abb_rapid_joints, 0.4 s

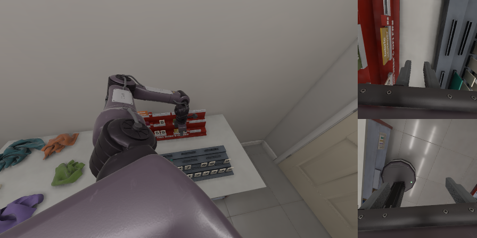R joints -20 125 24 122 -71 28 140, 398 -320 444, 0 0 -100, 0 -100 0, 110. L joints 51 80 -78 91 -64 -7 -107, 383 479 176, 0 0 -100, -43 -91 0, 24. Torso joints 928. Base. Head 57 46. Camera 98 69 840, 37 58 -73, 84 -55 0
T_ROB_R: MoveAbsJ [-19.6,125.2,23.7,121.7,-71.2,27.6,139.7], vmax, fine, tool0;
T_ROB_R: g_MoveTo 110.0;
T_ROB_L: MoveAbsJ [51.3,80.4,-78.1,91.0,-63.5,-6.7,-106.7], vmax, fine, tool0;
T_ROB_L: g_MoveTo 23.9;
Set_torso [928.1];
Set_base [0.0,0.0,0.0];
Set_head [56.9,46.4];

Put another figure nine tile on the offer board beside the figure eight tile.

T_ROB_R: MoveAbsJ [-19.5,125.2,23.7,121.7,-71.3,27.6,139.7], vmax, fine, tool0;
T_ROB_L: MoveAbsJ [54.2,70.0,-80.8,93.9,-65.8,-13.4,-94.6], vmax, fine, tool0;
